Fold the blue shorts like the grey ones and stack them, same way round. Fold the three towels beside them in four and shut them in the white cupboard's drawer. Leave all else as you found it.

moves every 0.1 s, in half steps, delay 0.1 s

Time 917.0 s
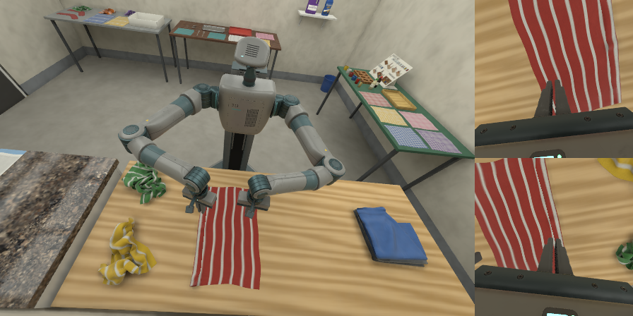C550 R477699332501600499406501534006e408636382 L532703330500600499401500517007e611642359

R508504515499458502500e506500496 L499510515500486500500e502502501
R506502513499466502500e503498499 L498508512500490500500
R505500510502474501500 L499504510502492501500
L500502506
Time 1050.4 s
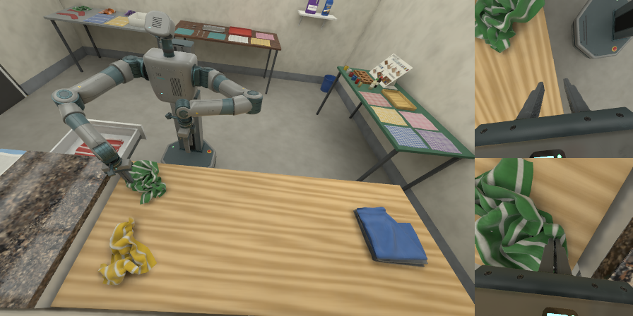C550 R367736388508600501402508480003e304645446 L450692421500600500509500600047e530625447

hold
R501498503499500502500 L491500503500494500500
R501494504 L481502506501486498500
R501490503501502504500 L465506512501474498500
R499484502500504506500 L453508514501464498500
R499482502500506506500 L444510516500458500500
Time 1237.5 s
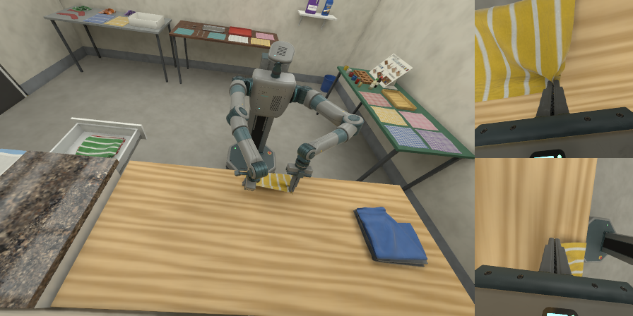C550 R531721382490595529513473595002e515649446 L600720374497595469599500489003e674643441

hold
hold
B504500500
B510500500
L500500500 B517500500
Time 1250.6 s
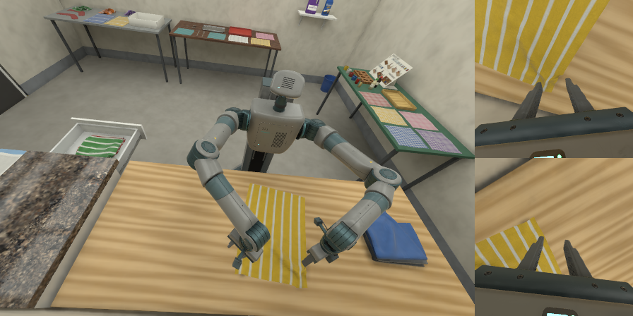C550 R516710292484599503426486566048e478629360 L599710283500599488591505540056e665639347

R508474553497540495500 L508476547505456504500
R508474553496540494500 L508476547505456504500
R510476554496542492500 L510478547506456502500
R510478554496542492500 L509478549506456502500e513480511
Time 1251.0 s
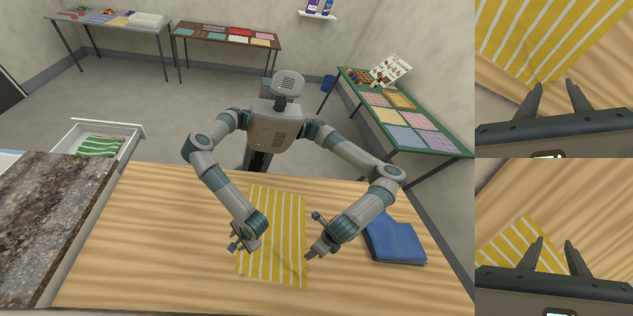C550 R518706301488599504444490582051e472624364 L601706291501600491577505564056e668636349

R510480552496542494503 L509480551504456501500
R510482552496542494500 L507482551504456501500
R512482552496542494500 L509484551506456502500
R514484553496542492500e478476522 L509486551506456502500
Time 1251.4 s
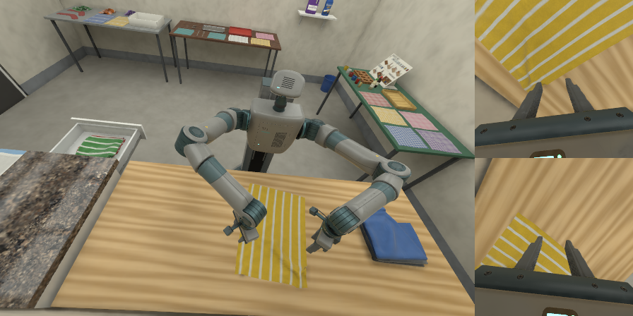C550 R519703309492600503465494593054e467620369 L602703299501600494559504580056e672632351

R515484551496542492500e482474522 L509486551505454504500
R515488551496542492500 L508488553505454504500
R517488552496540494500 L508490553505456504500
R516492547497538495500 L505492550506460502500
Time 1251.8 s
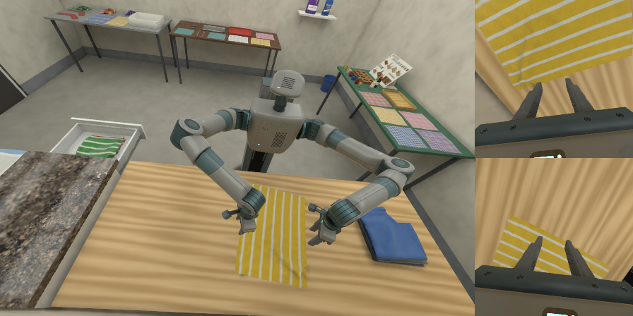C550 R522701317497600502487497599054e463615373 L603701306501600497537503593056e675630354

R515494543497534495500 L504494546504464501500
R512496533497528495500 L505496537504470501500
R510498526499520497500 L503496528504478501500
R507496517499512497500 L502498520502486501500
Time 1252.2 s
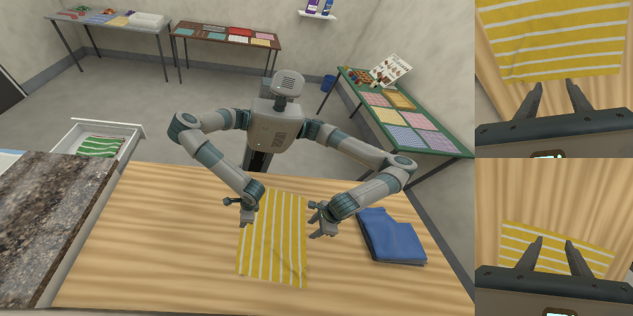C550 R524700324500600501506499600054e460612376 L604700313500600499517501598056e679629356

R503498509
hold
hold
hold
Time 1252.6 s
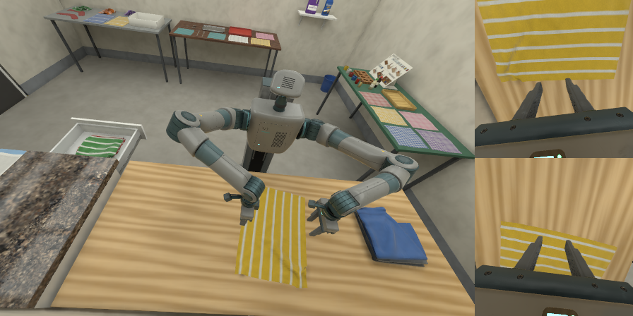C550 R525700326501600500512500599054e460611377 L605700316500600500511500599056e680629356

hold
hold
R500498500
R501498498
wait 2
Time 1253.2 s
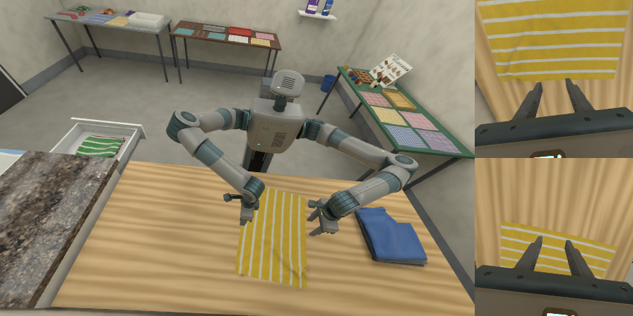C550 R525700325501600500512500599054e460612377 L605700316500600500511500599056e680629356

hold
hold
R503510505500502500500 L502508501e497504497
R506524506 L503522499500502500500e499510496
R510544509500504500500 L508542496500504500500e502520494
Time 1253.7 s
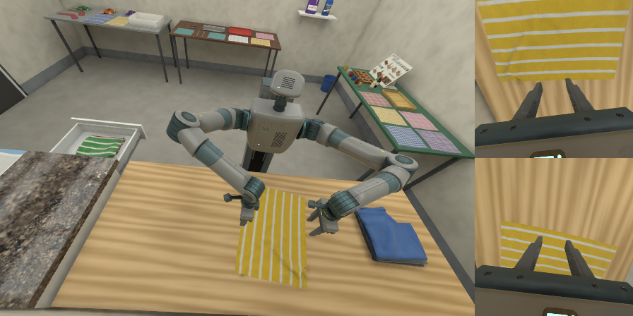C550 R525700325501600500512500599054e460612377 L605700316500600500511500599056e680629356

R511558510499506502500 L510558495500506500500e501534490
R513568513499508502500 L513568494500508500500e505538491
R517572514500508500500 L513572492500508500500e505540491
R517574514500508500500 L513574492500508500500
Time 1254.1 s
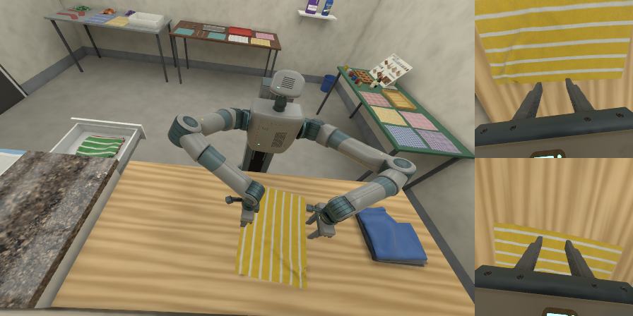C550 R527710327500600500515500599054e461615374 L606710314500600500515500599056e680633355

R517574514500508500500 L513574492500508500500
R514574515500508500500e519530475 L513574494500508500500
R515572513498508499500 L511572491500508500500
R515568513 L511568493500508500500
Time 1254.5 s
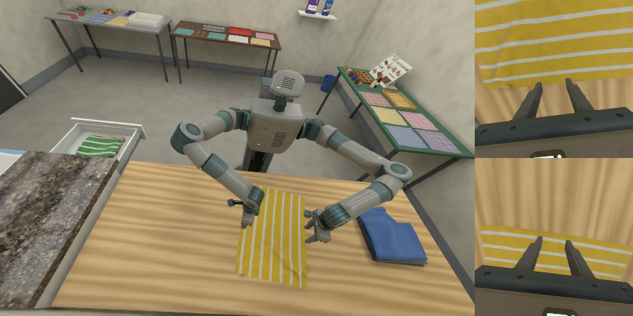C550 R529720328500600500519500598054e463619371 L608720313500600500518499598056e681639354

R513560513500506500500 L511560493
R509548511500506500500 L508548496498506499500
R508536509 L507536498
R504522506
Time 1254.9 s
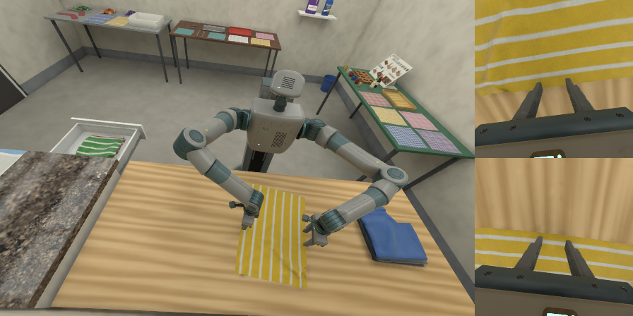C550 R532731330500600500523500597054e466623368 L610731311500600501522499597056e682645353

L502510501
hold
L499500502
hold
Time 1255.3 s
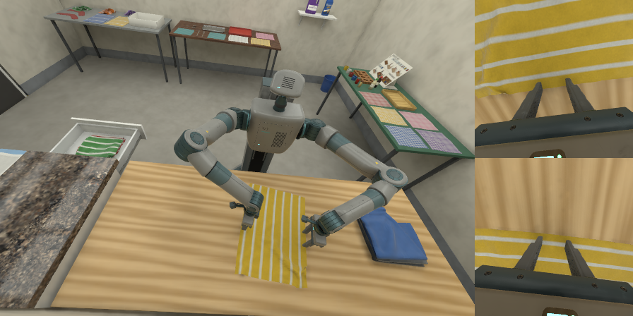C550 R532733330500600500523500597054e467625367 L610733311500600500523500597056e682647353

hold
R499504502 L499502502
R499508502 L499508502499500502500
R497514501 L499512502
R497516501 L499514502
R499516502 L499514502
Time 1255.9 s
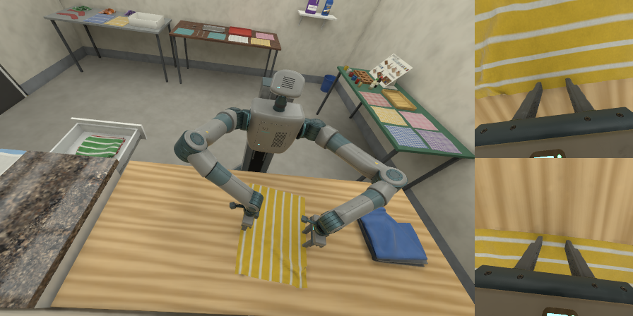C550 R532735330500600500523500597054e467626366 L610735311500600500523500597056e682648353

R499514502 L499514502e493504496
R499510502 L499510502
hold
hold
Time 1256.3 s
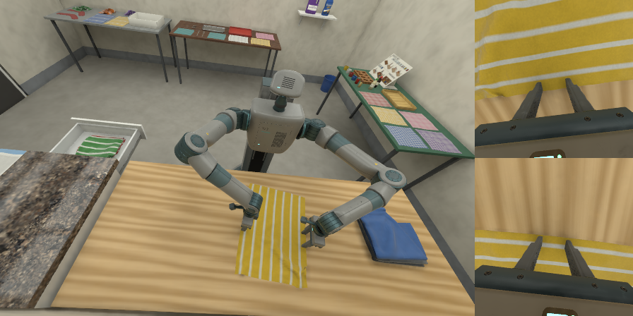C550 R532737330500600500523500597054e467627366 L610737311500600500523500597056e682648353

hold
hold
R499504502 L499504502
R499506502
hold
hold
L499506502
R499508502
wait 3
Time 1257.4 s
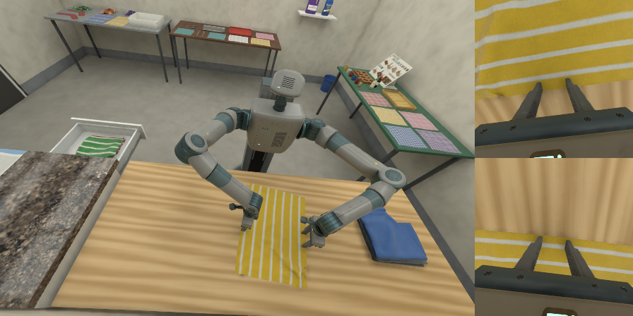C550 R532737330500600500523500597054e467628365 L610737311500600500523500597056e682648353

R497506501500500500493 L499506502500500500490
L499506502500500500490
hold
R499508504 L499506502500500500503
R499508504500500500495 L499504502500500500497
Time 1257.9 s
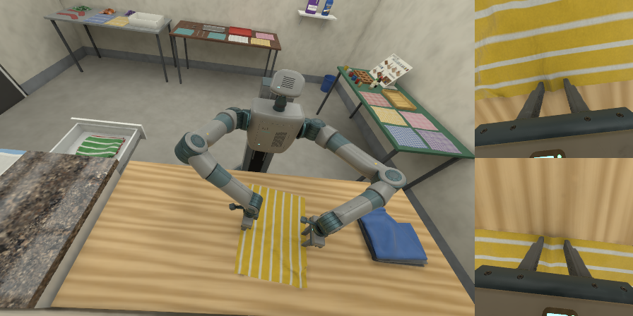C550 R532737330500600500523500597047e467628365 L610737311500600500523500597046e682648353

hold
R497506501500500500494 L499506502500502500490
L499506502500500500500
R497506501500500500494 L499506502500500500497
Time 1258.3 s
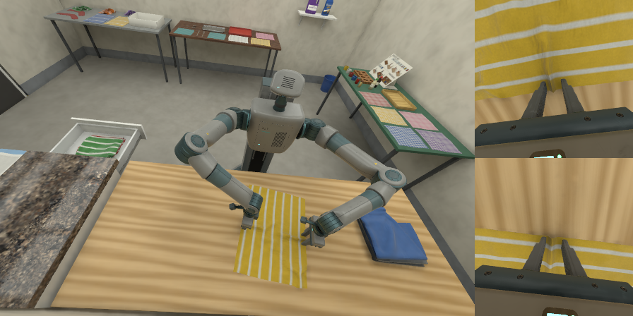C550 R532737330500600500523500597037e467628365 L610737311500600500523500597035e682648353

hold
R499508504500500500495 L501506503500500500493
hold
R499508504500500500494 L501506503500500500495
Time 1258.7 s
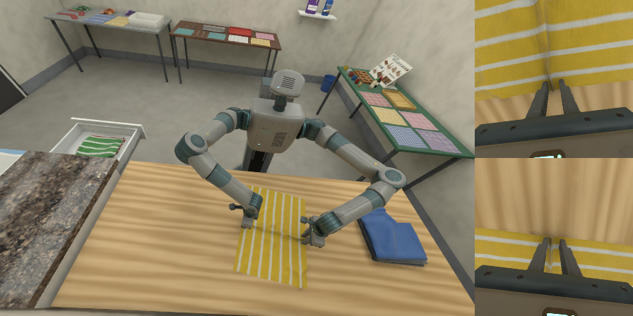C550 R532737330500600500523500597026e467628365 L610737311499600500523500597026e682648353

hold
R497506501500500500494 L499506502500500500494
hold
R497508501500500500495 L499506502500500500494
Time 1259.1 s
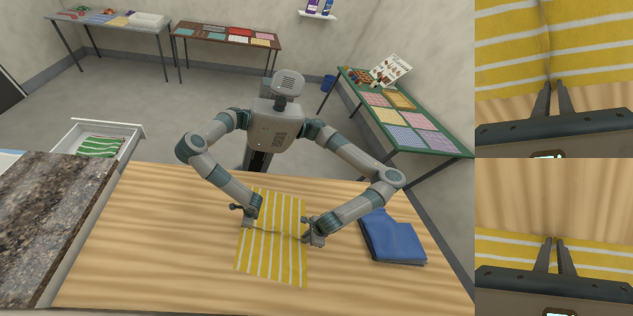C550 R532737330500600500524500597015e467628365 L610737311499600500523501597015e682648353

hold
R499508504500500500496 L501508503502500501497
hold
R499508504 L501506503
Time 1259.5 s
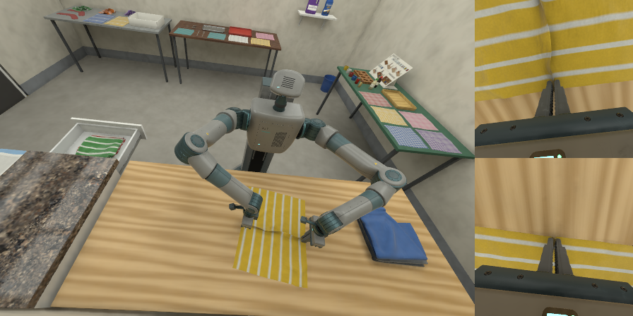C550 R532737330500600500524500597005e467628365 L610737311499600500523501597005e682648353

L501506503501500498500
R499506504
hold
hold
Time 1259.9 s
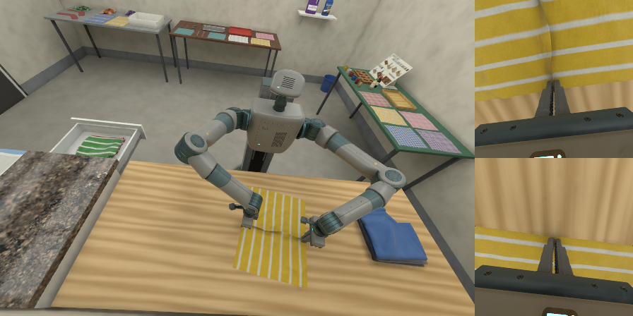C550 R532737330500600500524500597005e467628365 L610737311499600500523500597005e682648353

hold
R499490504 L501490503
R499472504 L501472503
R499446504500500500495 L501448503500500500495
R499424504500500500500 L499424504
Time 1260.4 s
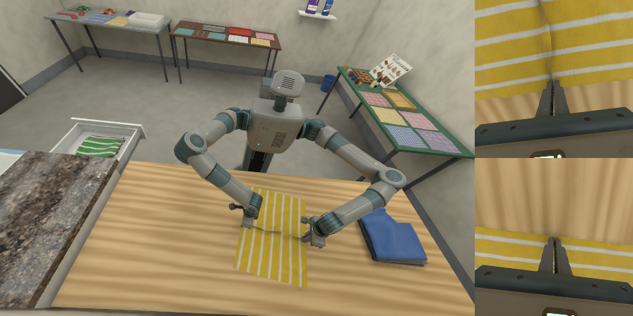C550 R532736330500600500524500597003e467627366 L610735311500600500523500597004e682648353

R499410504 L499412504
R499408502 L499408502e496452507
R500406500 L500406500
R500406500e499454523 L500406500
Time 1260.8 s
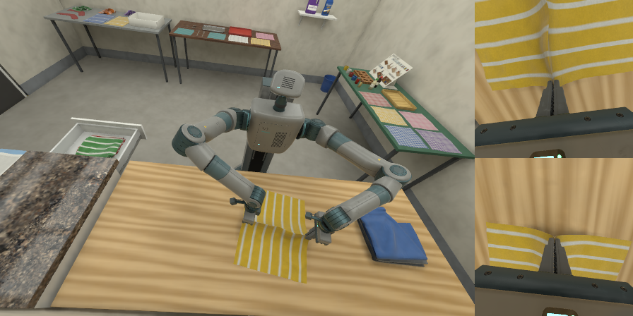C550 R532722330500600500524500597002e465621369 L610722311500600500523500597002e683642354

R498404499e501454523 L500404500
R498404499e501456523 L498404499
R498406499e501462521 L498404499
R498408499e502464520 L499408497
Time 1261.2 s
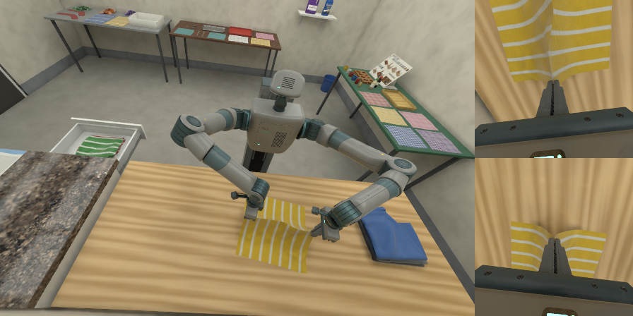C550 R532709330500600500524500597002e464613374 L610709311499600500523500597002e683634356

R499410497e505468518 L499410497
R499414497e505470516 L499412497
R497414491497498501500e507470517 L496414494498498499500
R493416483496494501500e505472516 L493414489494496500500
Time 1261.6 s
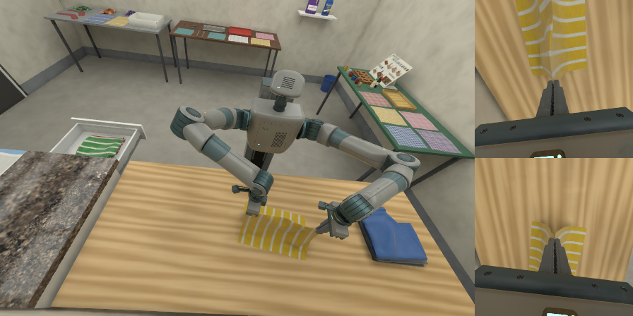C550 R532693329500600500524500597002e464607377 L610693310499600500523500597002e681628358

R486414466491492501500 L488414479491494501500
R479418453491492501500 L484416472489492501500
R474426439489492503500 L480428464489492501500
R472442430489492503500 L476440457489492501500
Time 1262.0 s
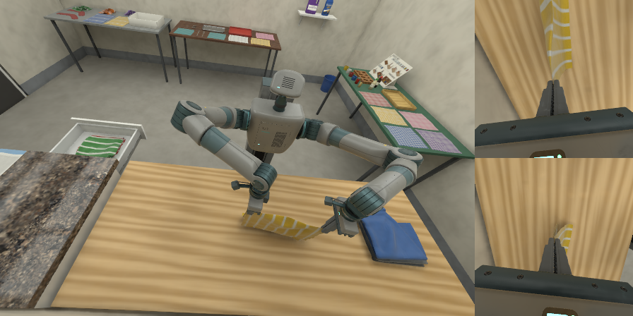C550 R530680323500600496520504598002e465603380 L609680306499600496520504598002e679621359

R474462424489492503500 L478462451489492503500
R475480420489492503500 L480478445489492503500
R476490412487494502500e523516476 L483492438487492502500e463498484
R476496406487494502500 L482496431487494502500
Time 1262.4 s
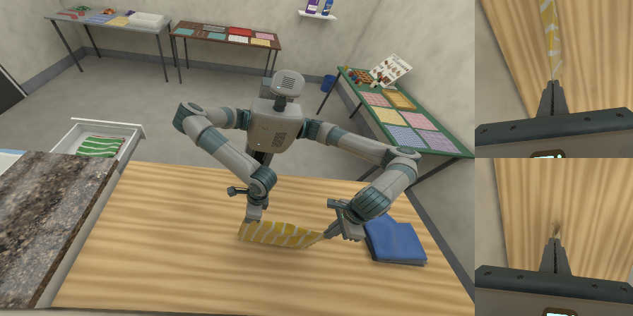C550 R526674311499600491516509598002e466603379 L605674298498600491516510598002e673619357

R478498400487494502500 L481498424487494502500
R478498398485492501500 L480498420487494502500
R478498398485492501500 L480498420485492501500
R480500405485494501500 L483498423485492501500
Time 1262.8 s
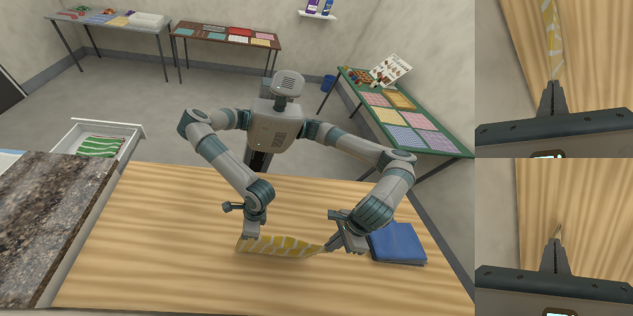C550 R522674295498599485512515598002e470606374 L602674286498599485512516598002e667619354

R483498417487494502500 L485498430485494501500e456506481
R488504429487494502500 L491504438487494500500
R491526443487496502500 L492528447487496500500
R493554456487498502500 L495554458487498500500
